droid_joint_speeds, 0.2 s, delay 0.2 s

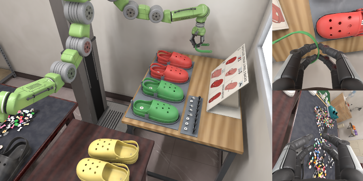R joints 90 22 36 51 -11 -76 92, -42 -888 258, -49 -66 -57, -72 -7 69, 21, tips 18 -19 147, 18 19 147, -18 19 147, -18 -19 147. L joints 16 42 27 31 43 -124 16, 651 363 159, 0 0 -100, -98 18 0, 0, tips 19 7 145, 18 -8 146, -18 -7 146, -18 8 146. Torso joints 729. Base. Camera 705 -1046 898, -27 70 -66, 94 34 -3

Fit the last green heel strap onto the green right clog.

[-0.01, -0.01, 0.00, 0.01, -0.01, -0.01, 0.01, 0.83, 0.000, 0.000, 0.000, 0.000, 0.000, 0.000, 0.000, 0.000, 0.000, 0.000, 0.000, 0.000, 0.00, 0.04, -0.04, -0.02, -0.02, 0.03, -0.02, 1.00, 0.000, 0.000, 0.000, 0.000, 0.000, 0.000, 0.000, 0.000, 0.000, 0.000, 0.000, 0.000, 0.000, -0.002, 0.000, 0.00]
